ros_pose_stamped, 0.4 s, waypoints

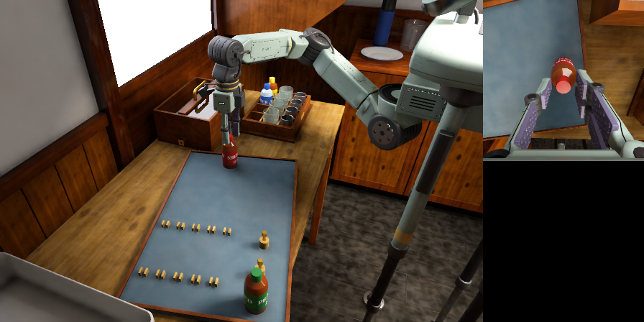R 631 253 126, -1 0 -100, 23 -97 0, 36. Base. Camera 120 952 665, 45 -67 -59, -83 -55 -1
pose: {position: {x: 0.6314, y: 0.2533, z: 0.1257}, orientation: {x: -0.993, y: -0.115, z: 0.003, w: 0.001}}
gripper: {position: 0.0356}
base: {forward: 0.0000, left: 0.0000, turn_left: 0.000}

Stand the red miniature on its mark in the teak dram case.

pose: {position: {x: 0.6312, y: 0.2533, z: 0.1208}, orientation: {x: -0.993, y: -0.115, z: 0.003, w: 0.001}}
base: {forward: 0.0001, left: -0.0001, turn_left: 0.000}
